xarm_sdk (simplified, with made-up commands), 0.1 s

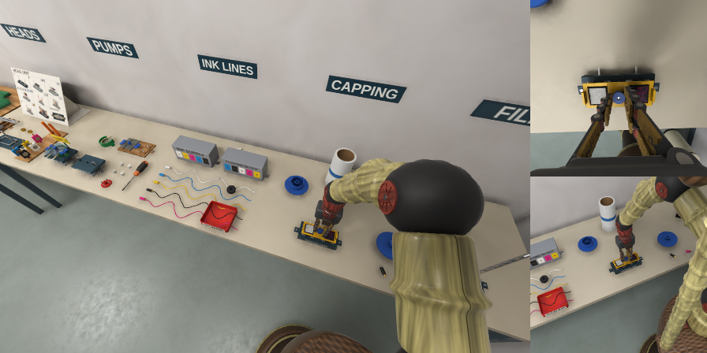R 502 235 72, -1 -1 -100, 22 -98 0, 23. Base. Camera 42 234 934, 53 32 -78, 52 -86 0
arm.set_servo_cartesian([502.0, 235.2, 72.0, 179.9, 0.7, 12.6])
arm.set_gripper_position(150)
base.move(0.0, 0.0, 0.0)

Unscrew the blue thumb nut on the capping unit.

arm.set_servo_cartesian([503.1, 234.6, 74.0, 179.9, 0.6, 7.2])
arm.set_gripper_position(228)
base.move(0.0, 0.1, 0.0)
